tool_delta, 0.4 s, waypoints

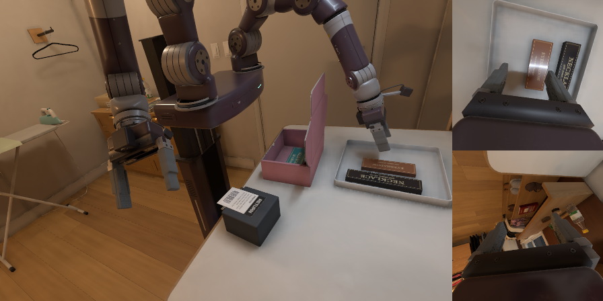R -187 234 314, 17 70 -70, 97 -26 -3, 94. L 434 414 642, 32 93 -20, -53 0 -85, 78. Base. Camera 502, -9 48 87, 98 18 0

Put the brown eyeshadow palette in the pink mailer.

R500500500500500500500 L510535508499501500500 B501500500
